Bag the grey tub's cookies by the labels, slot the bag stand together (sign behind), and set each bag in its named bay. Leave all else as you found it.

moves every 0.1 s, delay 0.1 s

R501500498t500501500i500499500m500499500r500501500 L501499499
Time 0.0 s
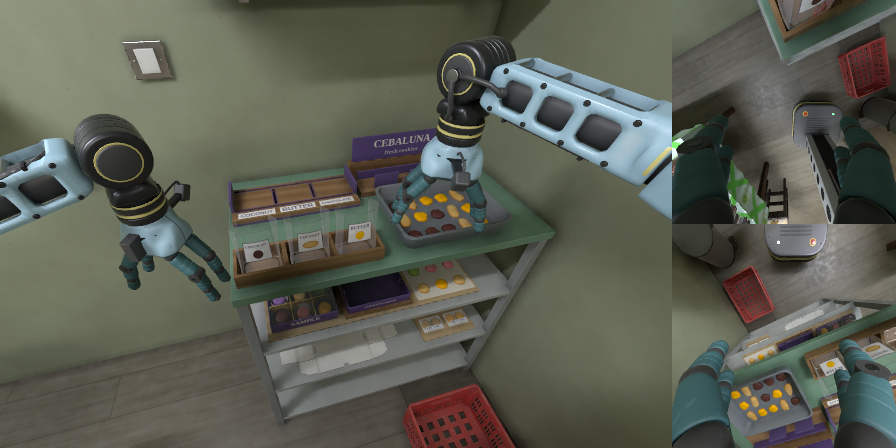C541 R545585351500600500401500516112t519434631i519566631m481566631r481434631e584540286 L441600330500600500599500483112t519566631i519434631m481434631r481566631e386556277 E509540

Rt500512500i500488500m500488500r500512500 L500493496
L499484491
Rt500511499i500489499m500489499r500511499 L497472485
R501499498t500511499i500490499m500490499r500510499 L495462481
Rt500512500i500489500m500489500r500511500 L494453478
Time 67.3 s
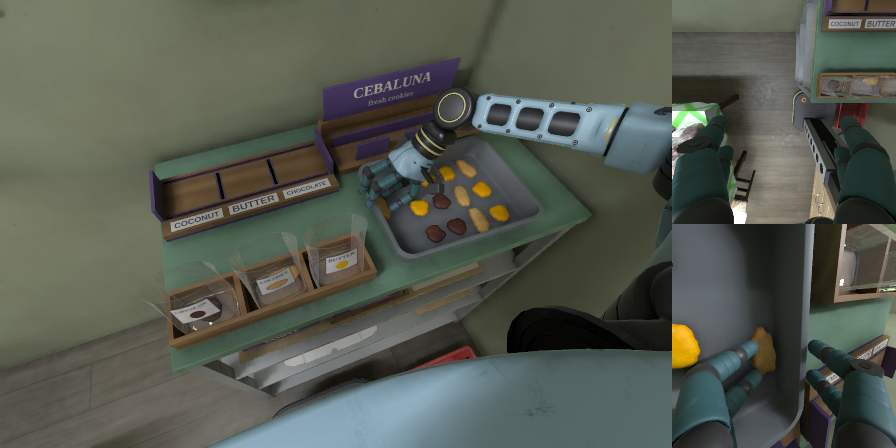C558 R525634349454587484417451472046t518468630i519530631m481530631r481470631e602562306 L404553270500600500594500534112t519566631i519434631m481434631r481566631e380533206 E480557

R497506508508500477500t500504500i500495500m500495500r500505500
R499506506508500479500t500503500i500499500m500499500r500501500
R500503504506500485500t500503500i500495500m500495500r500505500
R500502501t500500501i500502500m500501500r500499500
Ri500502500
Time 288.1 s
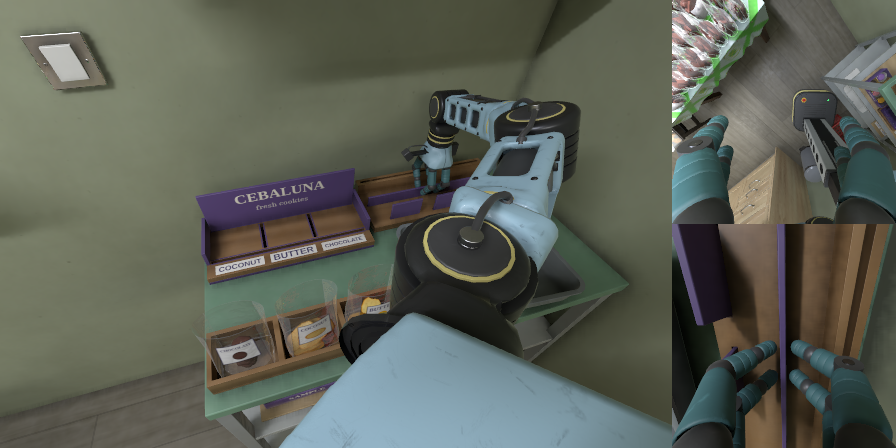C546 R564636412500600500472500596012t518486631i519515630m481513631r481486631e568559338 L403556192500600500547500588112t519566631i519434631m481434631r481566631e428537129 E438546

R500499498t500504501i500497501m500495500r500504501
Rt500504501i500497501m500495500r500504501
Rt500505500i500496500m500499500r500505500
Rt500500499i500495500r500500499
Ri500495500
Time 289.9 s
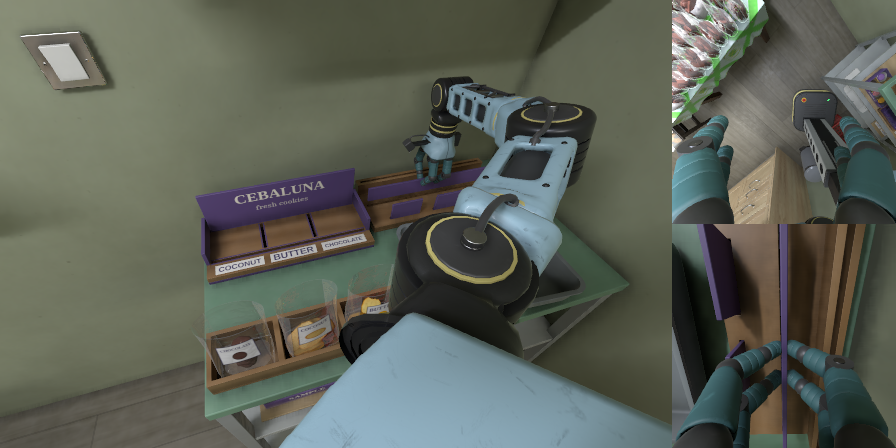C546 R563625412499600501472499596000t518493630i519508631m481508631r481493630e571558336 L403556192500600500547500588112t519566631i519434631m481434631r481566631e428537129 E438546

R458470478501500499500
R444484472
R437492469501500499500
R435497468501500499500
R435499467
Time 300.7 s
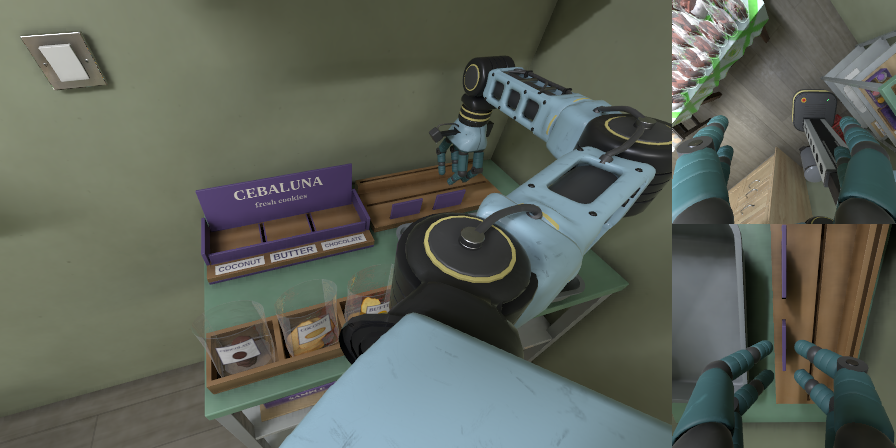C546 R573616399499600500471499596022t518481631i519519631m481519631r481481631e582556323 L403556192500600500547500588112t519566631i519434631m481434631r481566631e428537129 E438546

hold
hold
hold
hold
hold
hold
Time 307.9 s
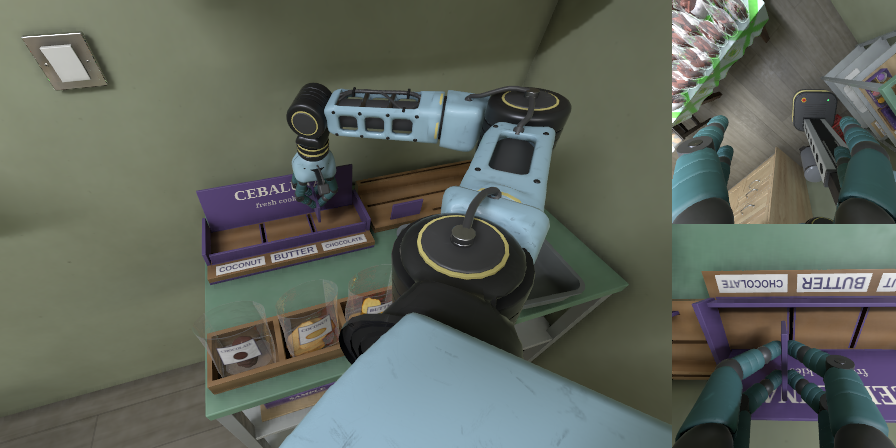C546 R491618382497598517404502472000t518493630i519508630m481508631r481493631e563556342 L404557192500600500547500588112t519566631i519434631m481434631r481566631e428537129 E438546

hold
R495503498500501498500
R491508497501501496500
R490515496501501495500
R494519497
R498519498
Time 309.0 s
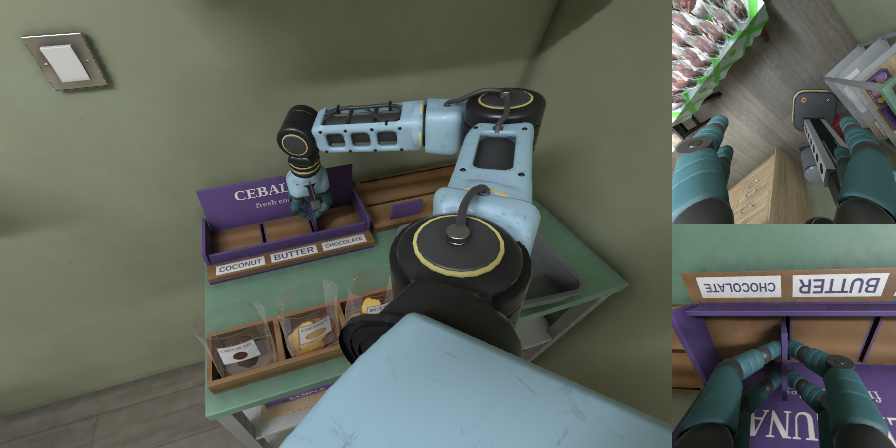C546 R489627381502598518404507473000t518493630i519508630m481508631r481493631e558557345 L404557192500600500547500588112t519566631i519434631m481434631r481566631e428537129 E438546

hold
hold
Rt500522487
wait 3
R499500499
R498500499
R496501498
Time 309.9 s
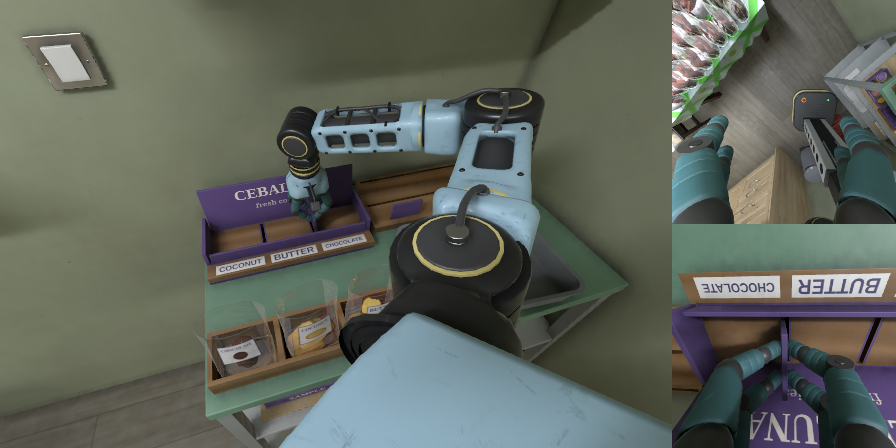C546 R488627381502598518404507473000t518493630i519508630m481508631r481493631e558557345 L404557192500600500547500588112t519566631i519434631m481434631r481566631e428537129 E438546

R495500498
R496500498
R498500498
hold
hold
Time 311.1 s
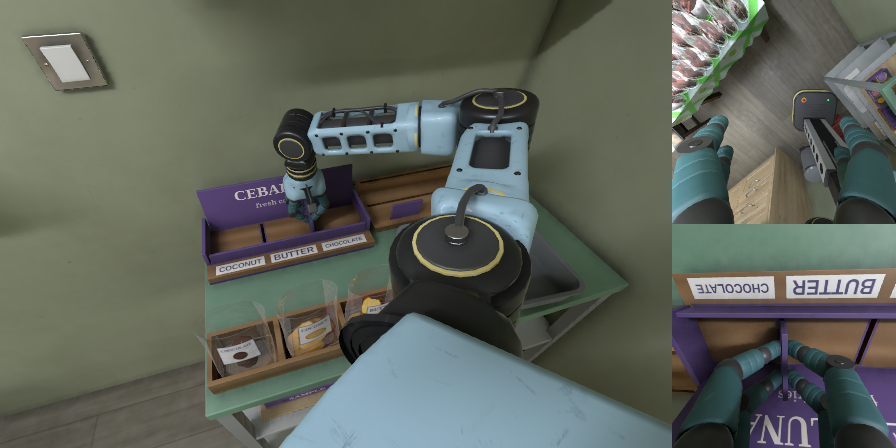C546 R487628380502598518404507473000t518493630i519508630m481508631r481493631e557558345 L404557192500600500547500588112t519566631i519434631m481434631r481566631e428537129 E438546

R502503498498500502500
R503503499495499502500
R504504500493499502500
R504504500491499502500
R503504501490500502500
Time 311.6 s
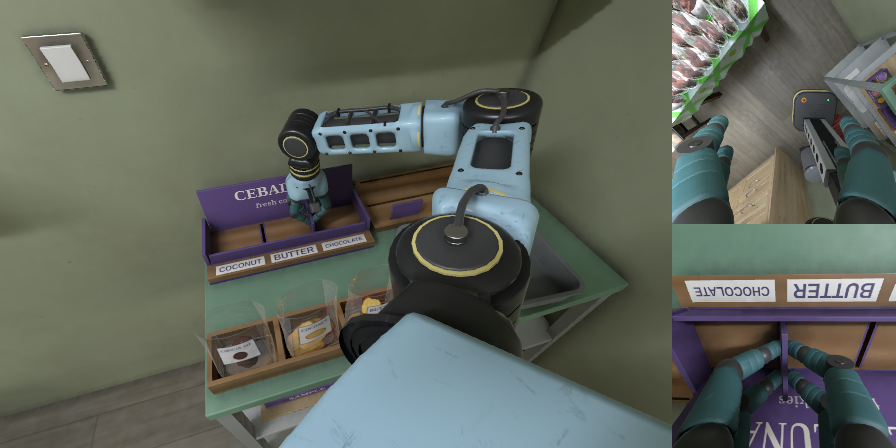C546 R488629380499599513404503472000t518493630i519508630m481508631r481493631e557558345 L404557192500600500547500588112t519566631i519434631m481434631r481566631e428537129 E438546

R502504502490500502500
R502504504491500501500
R501505504493500501500
R501505503495500500500
R500504502
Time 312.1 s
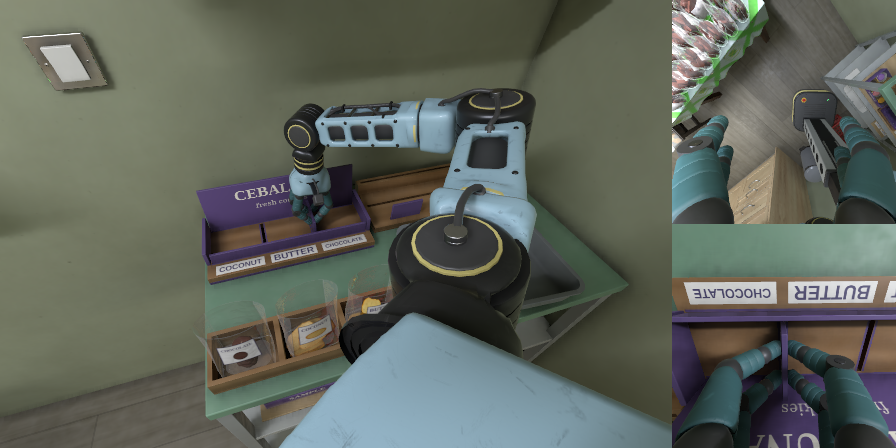C546 R488631381497600501404498472000t518493630i519508630m481508631r481493631e556558346 L404557192500600500547500588112t519566631i519434631m481434631r481566631e428537129 E438546

R500504502
R500505502
R500505501
R501505501
hold
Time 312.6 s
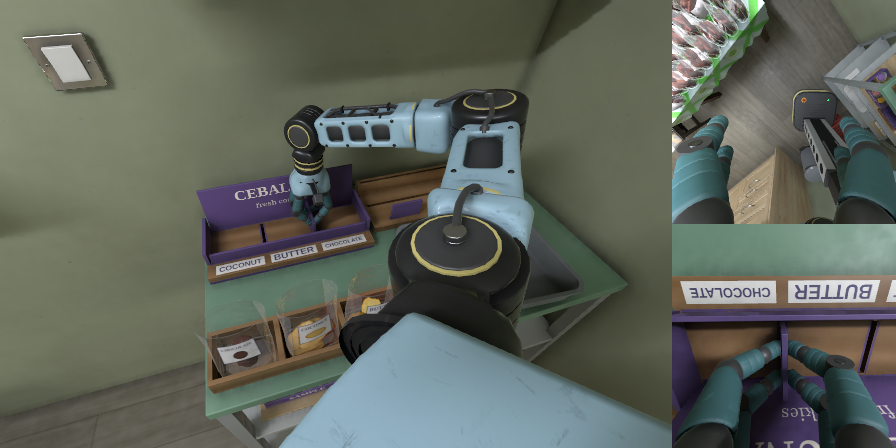C546 R488632382498600499404497472000t518493630i519508630m481508631r481493631e554558347 L403557192500600500547500588112t519566631i519434631m481434631r481566631e428537130 E438546

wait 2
R501502501
R500500502t500517491i501471480m501470481r501529481
Rt500506497i500489495m500489495r500511495
Rt500499500i500501500m500501500r500499500
R501500501t500497500i500503500m500503500r500497500
Rt500496500i500505500m500505500r500495500
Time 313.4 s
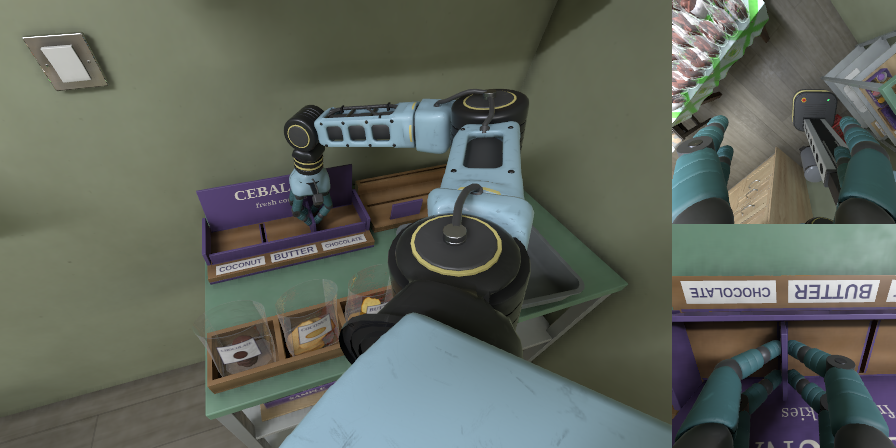C546 R488632382498600499404498472003t519491630i519510631m481510631r481491631e554558347 L403557192500600500547500588112t519566631i519434631m481434631r481566631e428537130 E438546

Rt500490500i500510499m500510499r500490499
Ri500508500r500491500
Rt500495501m500505500r500494500
hold
hold
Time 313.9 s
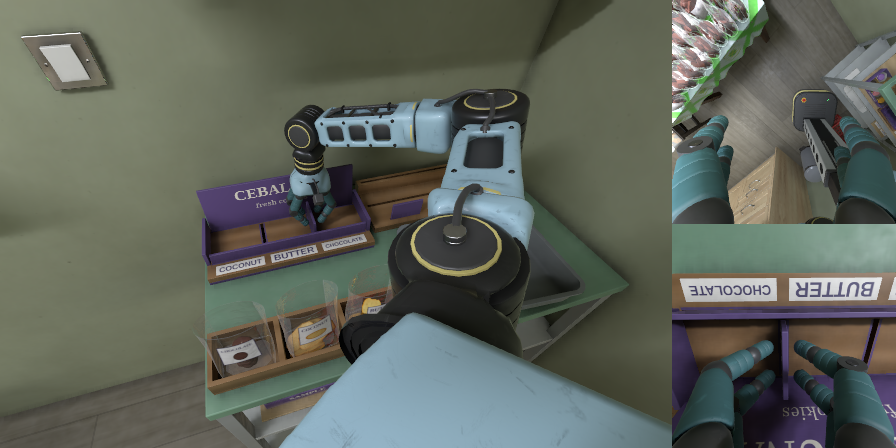C546 R488632382498600499404498472021t519481631i519519631m481519631r481481631e555558346 L404557192500600500547500588112t519566631i519434631m481434631r481566631e428537129 E438546

hold
hold
R500487499
R500474499
R501458499
R503452500500502500500
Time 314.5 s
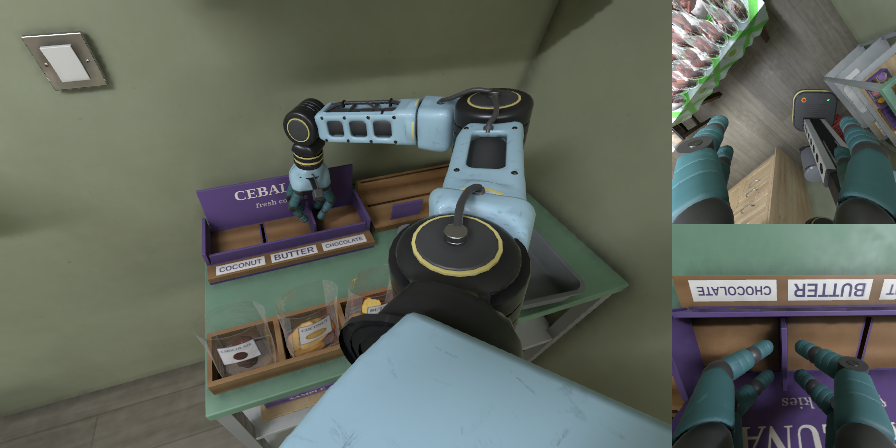C546 R488626382498600499404498472021t519481631i519519631m481519631r481481631e556558346 L404557192500600500547500588112t519566631i519434631m481434631r481566631e428537129 E438546

R511457501500508500500
R520469502500515500500
R527483503500520500500
R531492504499523500500
R531497505499524499500
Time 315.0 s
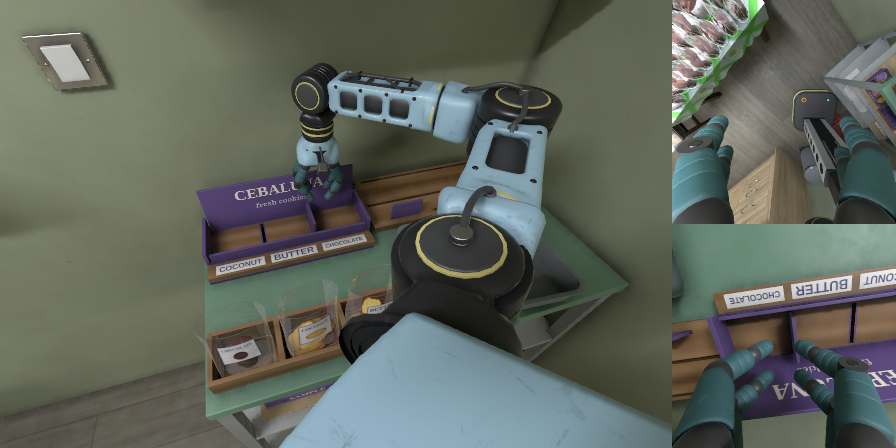C546 R496613383497600500400497491021t519481631i519519631m481519631r481481631e562556342 L404557192500600500547500588112t519566631i519434631m481434631r481566631e428537129 E438546

R532499505499524499500e518501489
R531500504500524499500
R532500504500524500500
R532500504500524500500
R532499504500524499500
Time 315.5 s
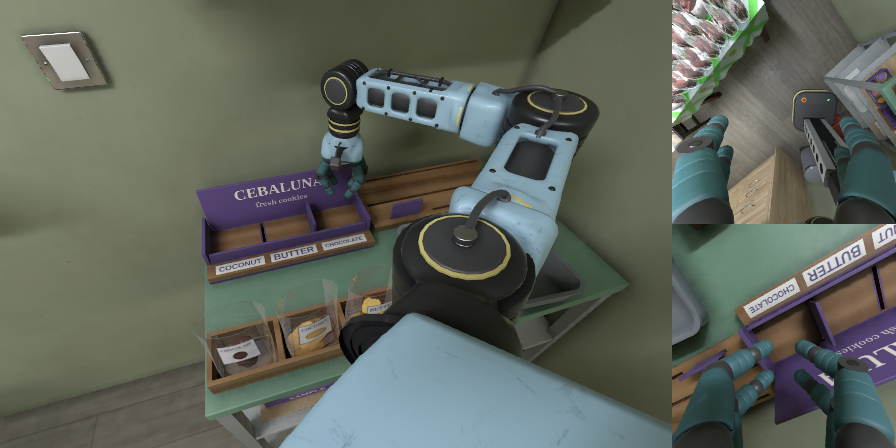C546 R509613385498600500403498526021t519481631i519519631m481519631r481481631e569555337 L404556192500600500547500588112t519566631i519434631m481434631r481566631e428537129 E438546

R532499504500524499500
R531499504500524499500
R531499504500524499500
R532500504500524499500
R532500504500524500500
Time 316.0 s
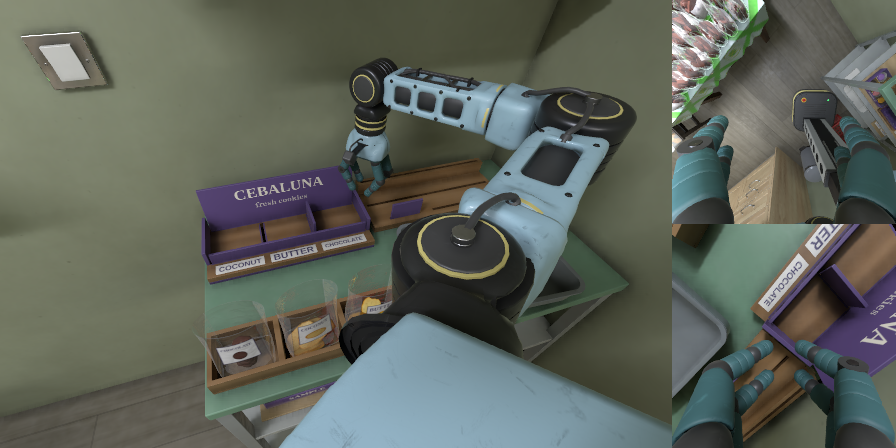C546 R521613387499600500418499557021t519481631i519519631m481519631r481481631e575553332 L403556192500600500547500588112t519566631i519434631m481434631r481566631e428537129 E438546

R532500504500524500500
R532499504500524500500
R532499504500523499500
R531499504500523499500e510501488
R531500504500524499500
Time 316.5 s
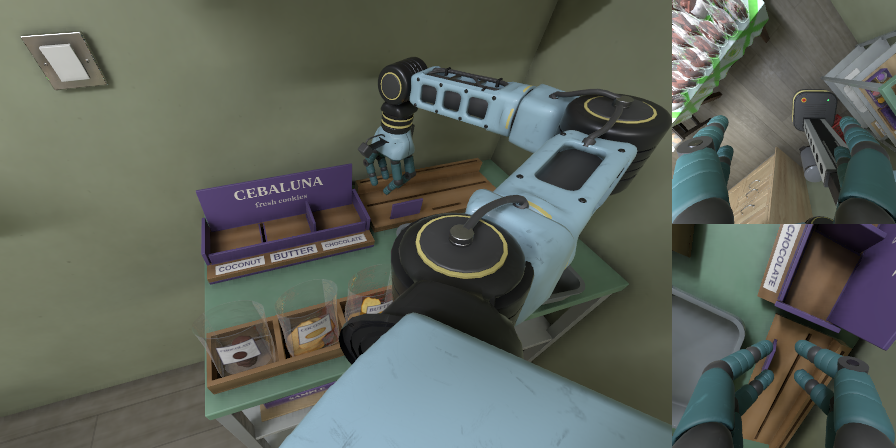C546 R534613389499600500441499581021t519481631i519519631m481519631r481481631e579552327 L403556192500600500547500588112t519566631i519434631m481434631r481566631e428537129 E438546

R531502504500524500500
R531506504500523500500
R525513503500519500500
R519519502500514499500
R511516501500508499500
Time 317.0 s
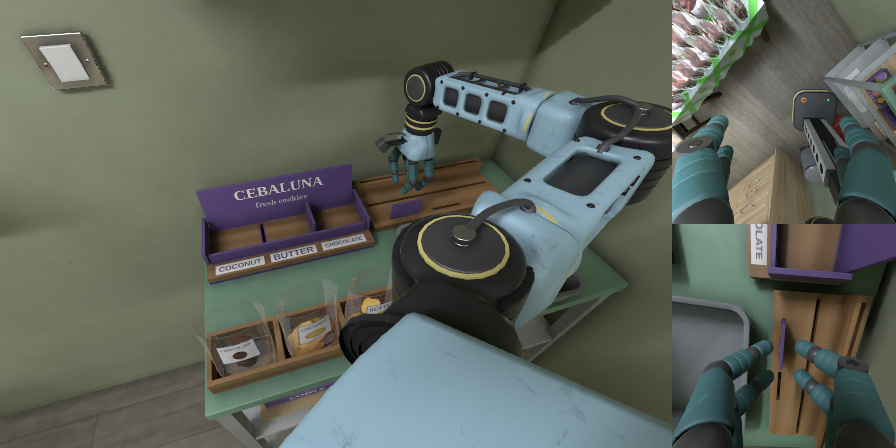C546 R545617391499600500468500595021t519481631i519519631m481519631r481481631e581553324 L403556192500600500547500588112t519566631i519434631m481434631r481566631e428537129 E438546

R505509500
hold
hold
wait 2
R500508499
R500517499
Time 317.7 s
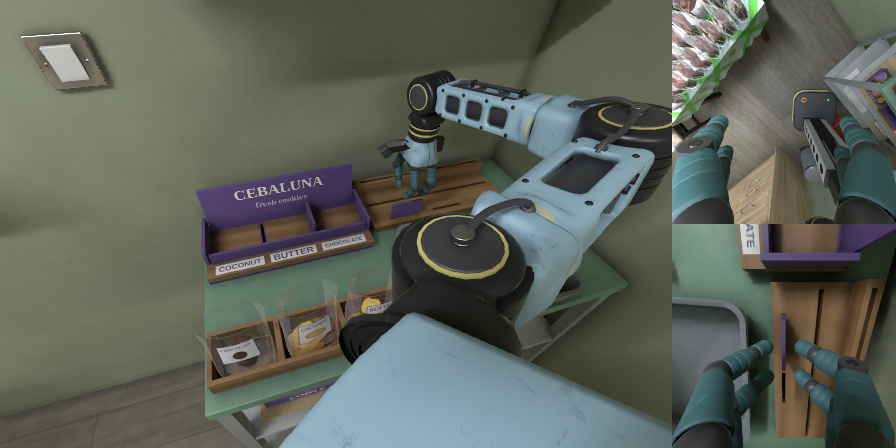C546 R546619391500600500471500596021t519481631i519519631m481519631r481481631e581553324 L403556192500600500547500588112t519566631i519434631m481434631r481566631e428537129 E438546

R500525499500501500500
R501528499
R501526499
R501521498
R500513498
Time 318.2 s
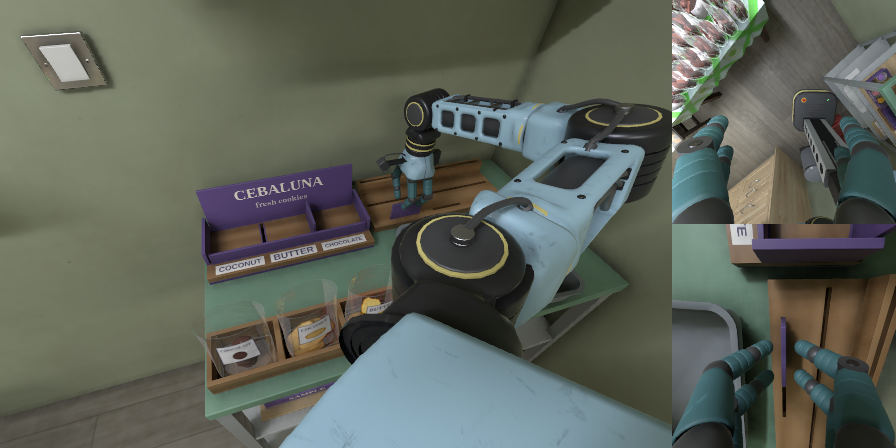C546 R546630391500600500472500596021t519481631i519519631m481519631r481481631e580554326 L403556192500600500547500588112t519566631i519434631m481434631r481566631e428537129 E438546

hold
R500501499
Rt500505500i500496500m500495500r500505500
hold
Rt500505500m500495500r500505500
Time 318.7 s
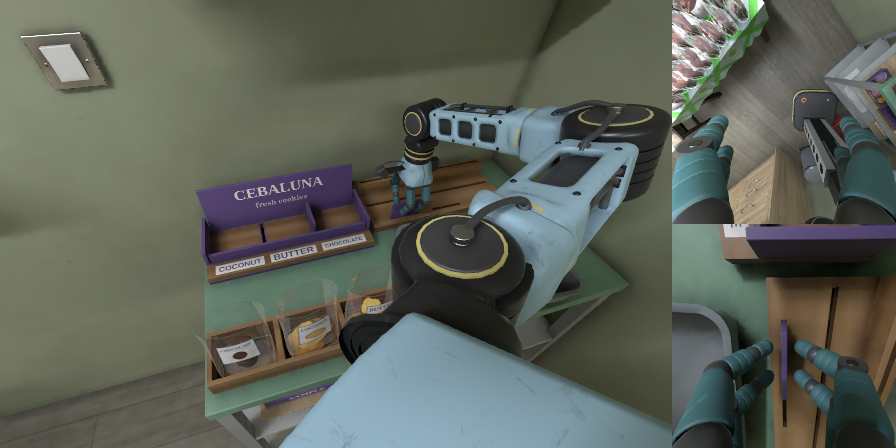C546 R546632391500600500472500596018t519484631i519517631m481517631r481483631e580554326 L403556192500600500547500588112t519566631i519434631m481434631r481566631e428537129 E438546

Rt500505500i500496501m500495500r500505500
Rt500505500i500496501m500495500r500505500
Rt500505500i500496500m500495500r500505500
Rt500505500i500495500m500495500r500505500
Ri500494500m500495500r500505500
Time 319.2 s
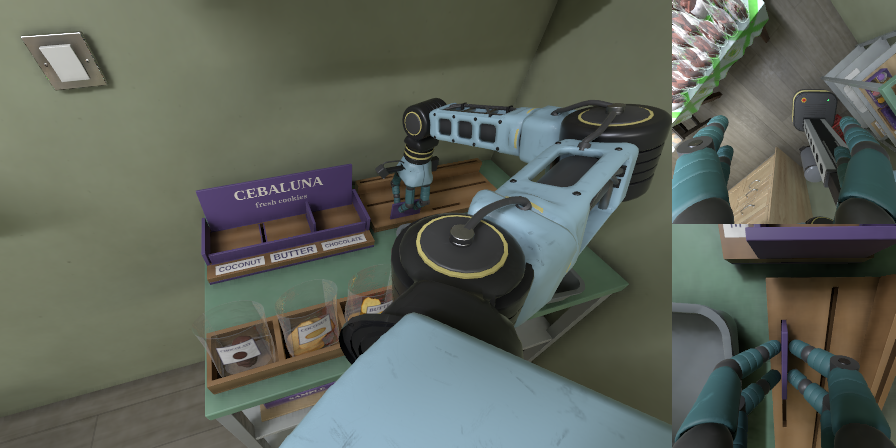C546 R546632391500600500472500596005t519491631i519512631m481511631r481490631e580554326 L403556192500600500547500588112t519566631i519434631m481434631r481566631e428537129 E438546

Rt500501500i500499500m500498500r500501500
Rt500511495i500485493m500484492r500515493
Rt500520488i500472482m500470481r500528482
Rt500526482i500463472m500462471r500537472
Rt500525483i500464473m500463472r500535473
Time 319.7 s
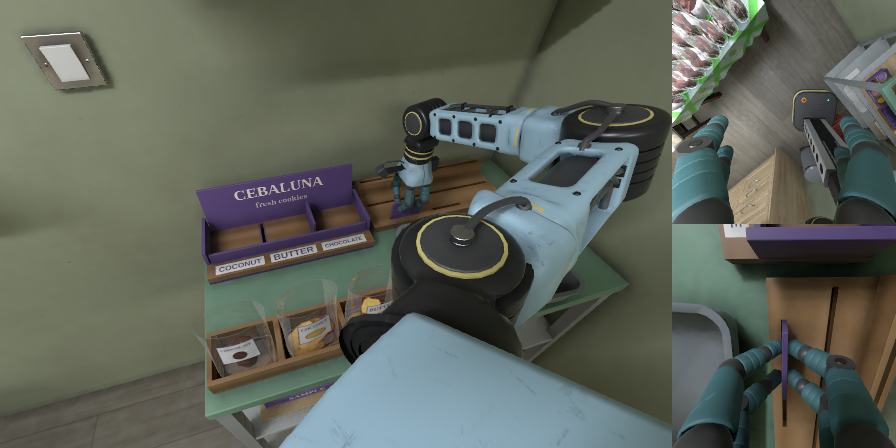C546 R546632391500600500472500596000t519493631i519509631m481509631r481492631e580554326 L403556192500600500547500588112t519566631i519434631m481434631r481566631e428537129 E438546

Rt500524484i500465474
hold
Rt500524485
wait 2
R500488499
R500475499e504500495
R500459499e506499492
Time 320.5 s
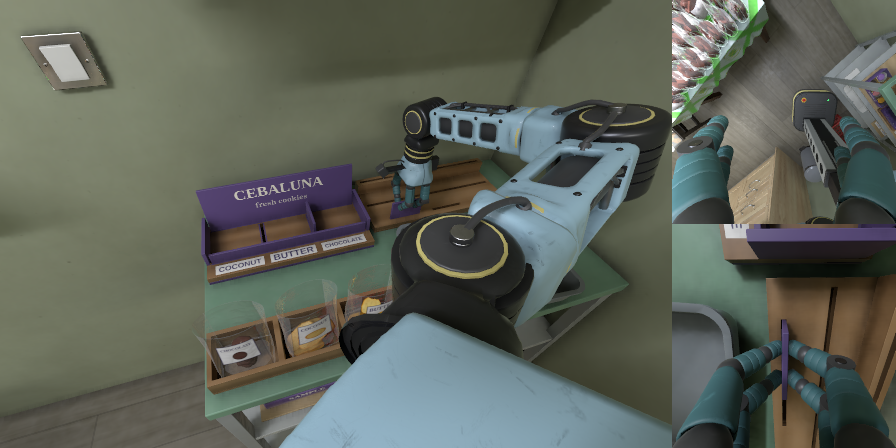C546 R546630391500600500472500596000t519494630i519509631m481508631r481493630e580554326 L403556192500600500547500588112t519566631i519434631m481434631r481566631e428537129 E438546

R499451498500499500500
R490452496501494500500
R479459494501488499500
R467473492502482499500
R461486491502479498500
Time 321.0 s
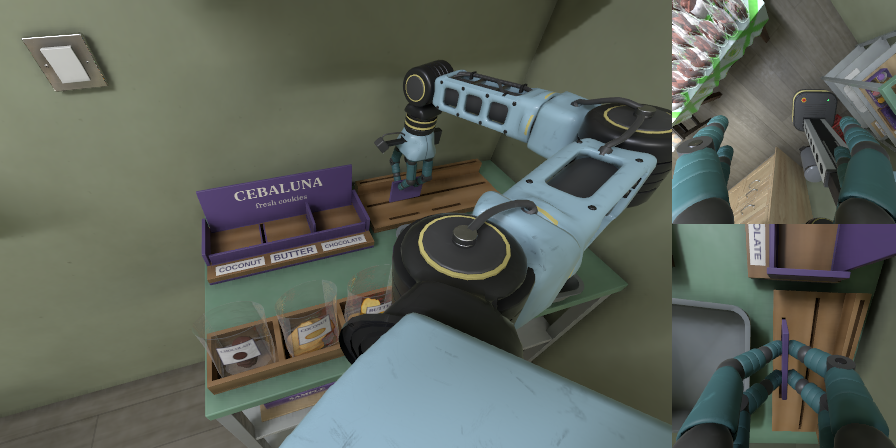C546 R541612390500600502462498592000t519494630i519509631m481508631r481493630e581553325 L403557192500600500547500588112t519566631i519434631m481434631r481566631e428537129 E438546

R458495490502477498500
R458499490502477498500
R458500489502477499500
R458500490502477499500
R459500490502477499500
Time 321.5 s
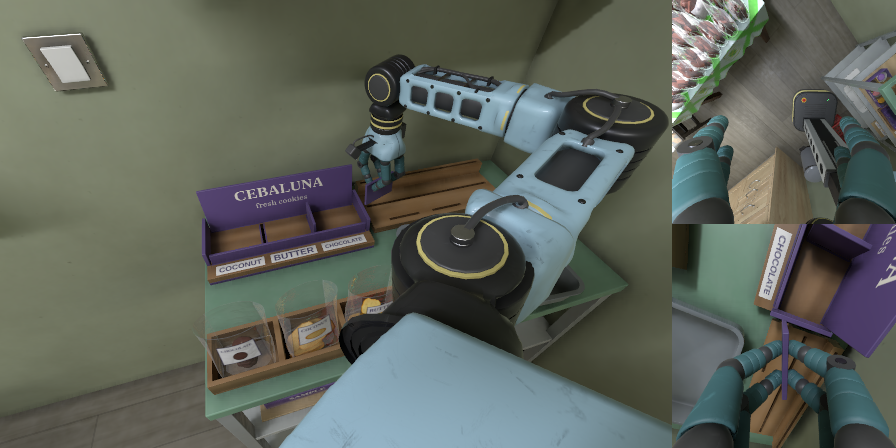C546 R525611387502600505437497577000t519494630i519509631m481508631r481493630e578553329 L403557192500600500547500588112t519566631i519434631m481434631r481566631e428537129 E438546

R458500490502477499500
R459500489502477499500
R458499489502477499500
R459499489502477499500
R458499489503477499500
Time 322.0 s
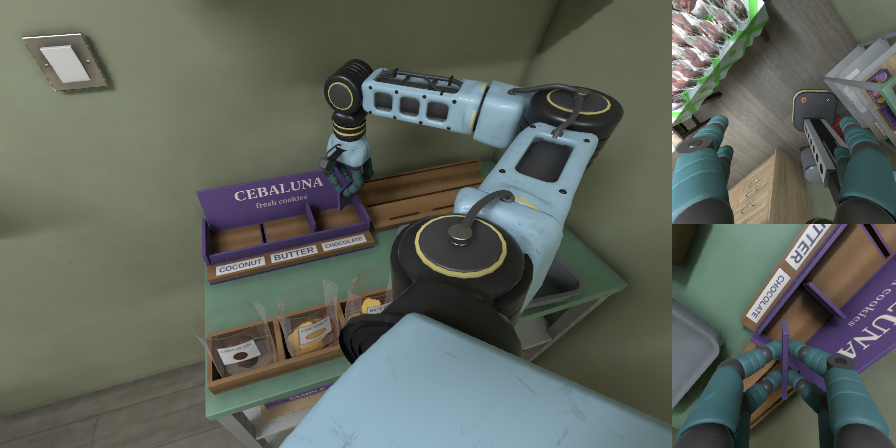C546 R506611383502600509413497550000t519494630i519509631m481508631r481493630e570554337 L403557192500600500547500588112t519566631i519434631m481434631r481566631e428537129 E438546

R459500490503477499500
R458500490503477499500
R458500490502477499500
R458500489502477499500
R459499489502477499500
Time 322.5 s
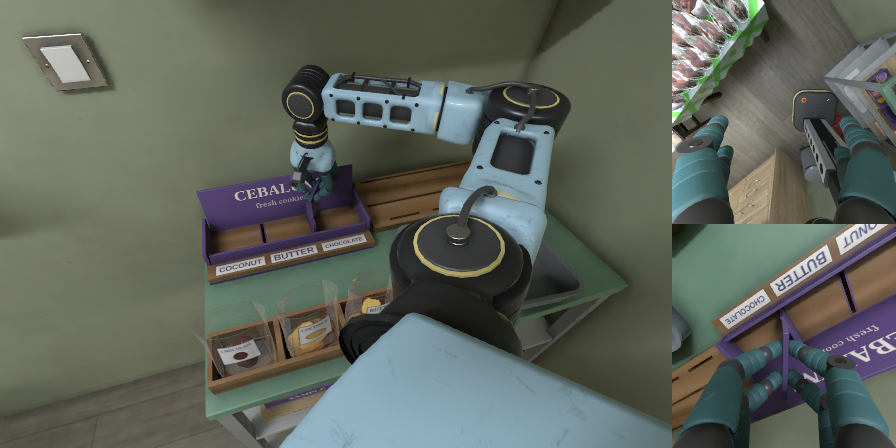C546 R489612379501599513402498519000t519494630i519509631m481508631r481493630e560556344 L404557192500600500547500588112t519566631i519434631m481434631r481566631e428537129 E438546

R459499490503477499500
R459499490503477499500
R459500490503477499500
R459503490502477499500
R461506490502478499500
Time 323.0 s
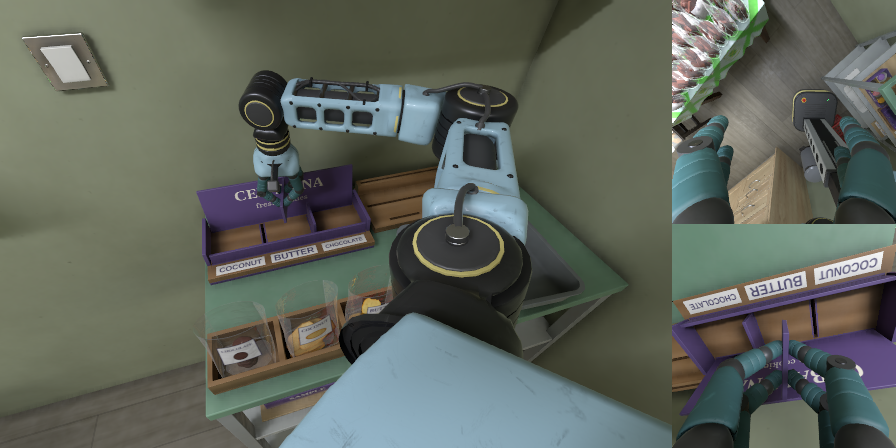C546 R472612375498599516401500486000t519494630i519509631m481508631r481493630e547558349 L404557192500600500547500588112t519566631i519434631m481434631r481566631e429537129 E438546

R471514492502483499500
R482520495
R493518497501495500500t500523486m500463471
hold
hold
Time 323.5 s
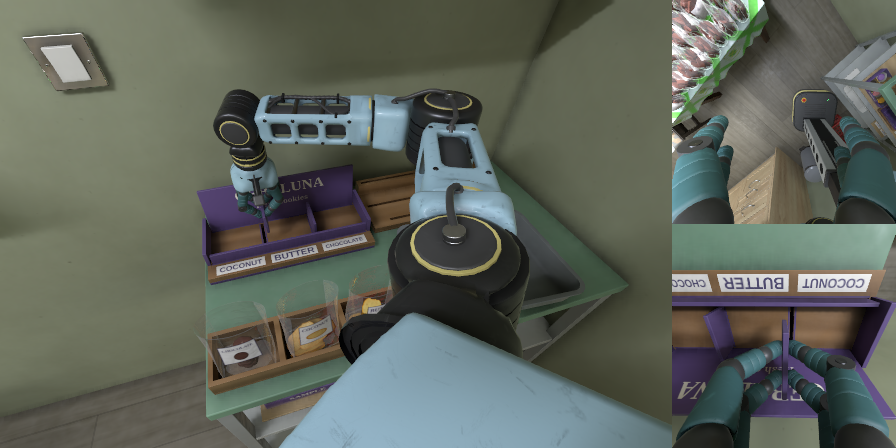C546 R463618373497598517404502471000t519494630i519509631m481508631r481493630e541561351 L404557192500600500547500588112t519566631i519434631m481434631r481566631e429537129 E438546

hold
hold
R495503498501501498500
R490507496501501496500
R490514496501501496500
R493518497
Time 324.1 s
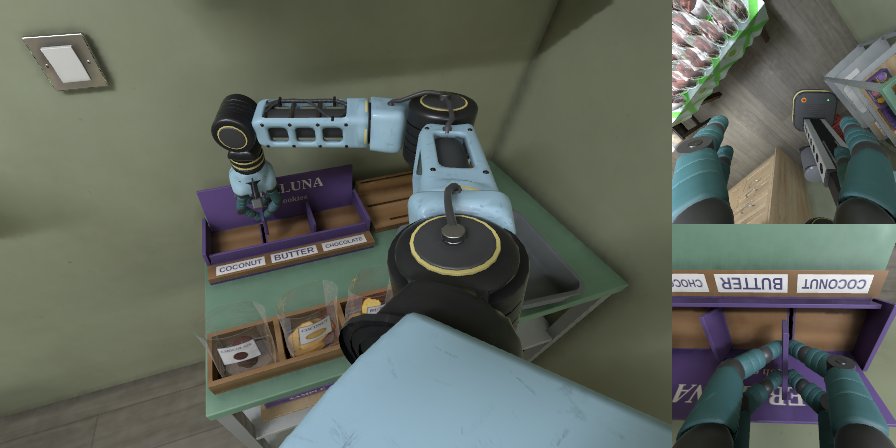C546 R462619373498598518404503471000t519494630i519509631m481508631r481493630e539561351 L404557192500600500547500588112t519566631i519434631m481434631r481566631e428537129 E438546

R498519499
R500517499
R502512499
R501508499
hold
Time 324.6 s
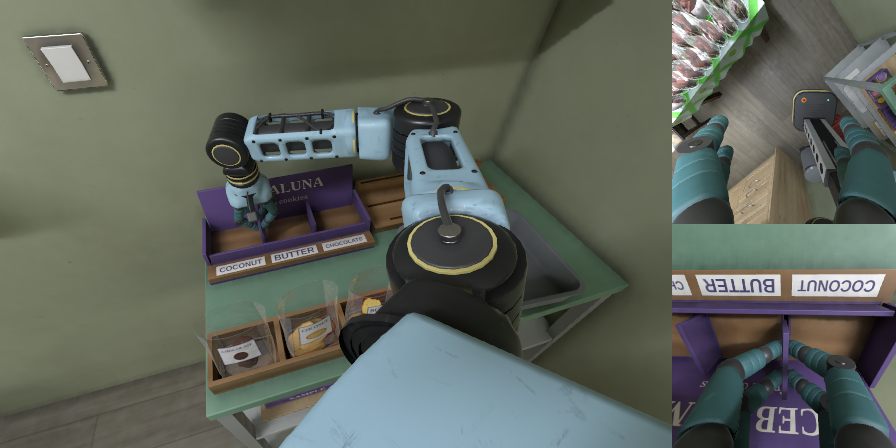C546 R460627373500598518404506471000t519494630i519509631m481508631r481493630e535564352 L404557192500600500547500588112t519566631i519434631m481434631r481566631e429537129 E438546

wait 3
R501500500
hold
hold
R501501499
R500501499
R498501499
R496500498
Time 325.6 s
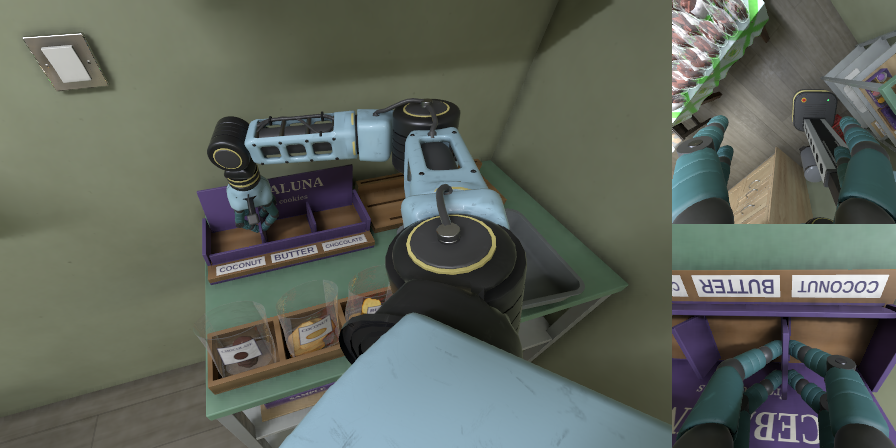C546 R460627373500598518404506471000t519494630i519509631m481508631r481493630e535564352 L404557192500600500547500588112t519566631i519434631m481434631r481566631e429537129 E438546

R495501498
R495500498
R498500498
hold
hold
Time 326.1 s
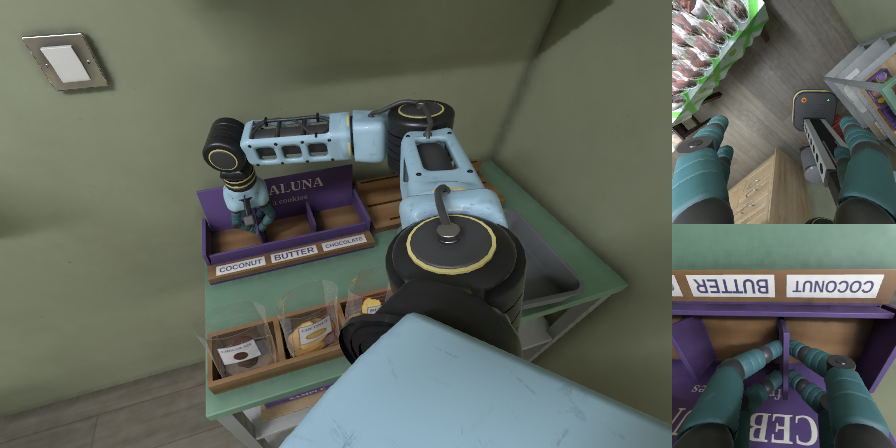C546 R459628372501598518404506471000t519494630i519509631m481508631r481493630e534564352 L404557192500600500547500588112t519566631i519434631m481434631r481566631e429537129 E438546

R501500499
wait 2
R501501499
R502502498t500522487i500464473
R503503498499500501500
R503504498497500501500
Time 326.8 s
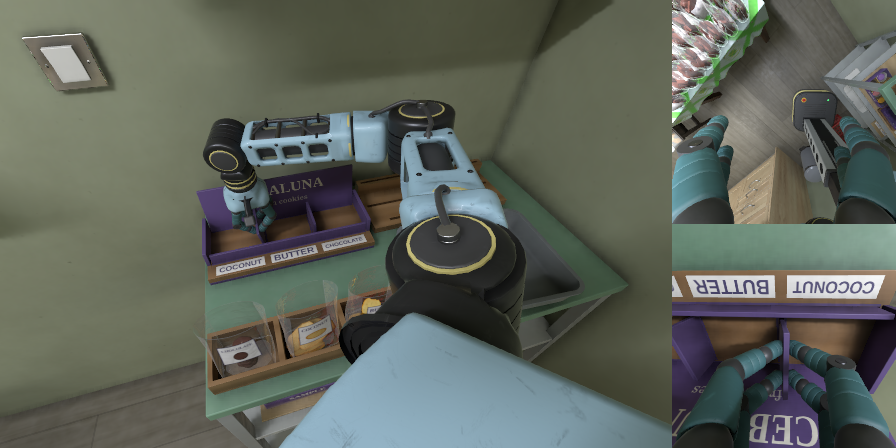C546 R459628372501598518404506471000t519494630i519509631m481508631r481493630e534564352 L404557192500600500547500588112t519566631i519434631m481434631r481566631e429537129 E438546

R503504499494500501500
R504504500492500502500
R504504501491500502500
R504504502490499502500
R503505503490499501500
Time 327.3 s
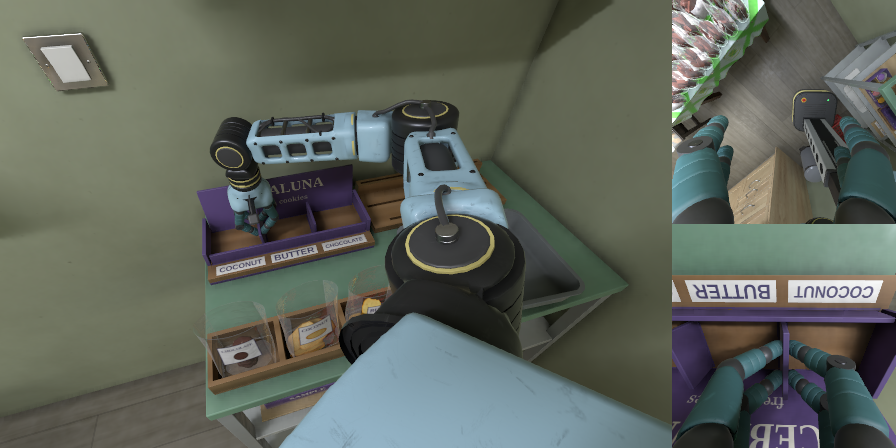C546 R460630372498599510404501471000t519494630i519509631m481508631r481493630e536564352 L404557192500600500547500588112t519566631i519434631m481434631r481566631e429537129 E438546

R502506504491500501500
R501506503493500500500
R501506502
R501506502
R501506501
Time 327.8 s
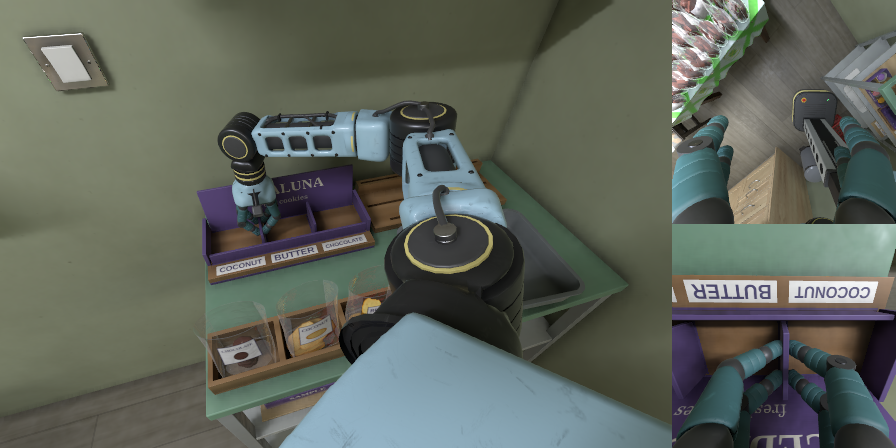C546 R460631373497600500405497470000t519494630i519509631m481508631r481493630e534565352 L404557192500600500547500588112t519566631i519434631m481434631r481566631e429537129 E438546

R501506501
R501506501
hold
hold
hold
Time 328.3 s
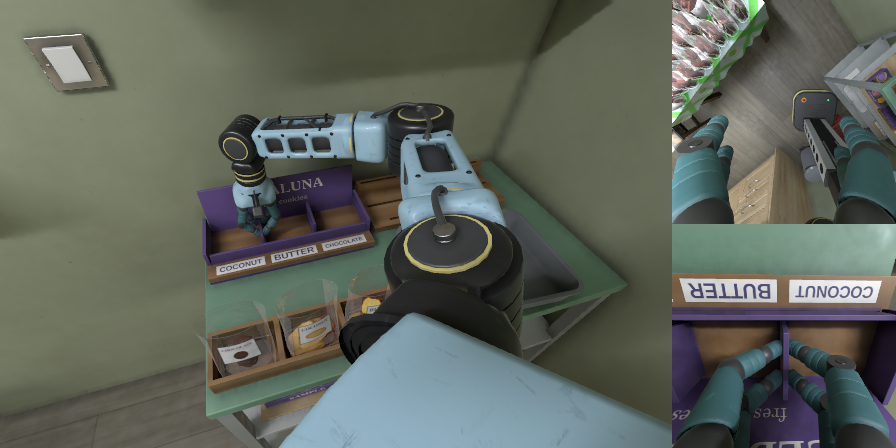C546 R460632374497600500405497470000t519494630i519509631m481508631r481493630e534565352 L404557192500600500547500588112t519566631i519434631m481434631r481566631e428537130 E438546

R501503501
R501501501t500517491i500471481m500470479r500527482
Rt500506497i500489495m500489494r500510495
Rt500499500i500501500m500501500r500499500
Rt500497500i500503500m500503500r500497500
Rt500495500i500505500m500505500r500495500
